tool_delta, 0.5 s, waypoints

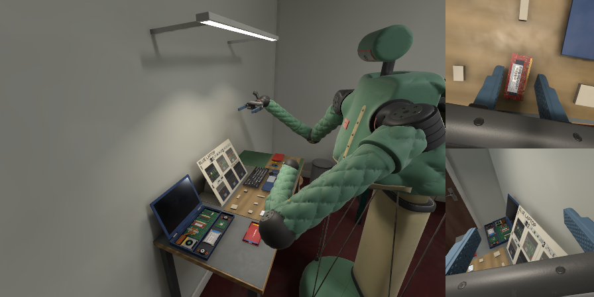R 143 297 1375, -73 14 -67, -68 -2 73, 110. L 282 726 996, -25 96 15, 52 0 86, 42. Base. Camera 771, -2 38 92, 100 6 0

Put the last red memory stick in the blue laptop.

R501500500500500500500 L496499518500501500500 B500500500
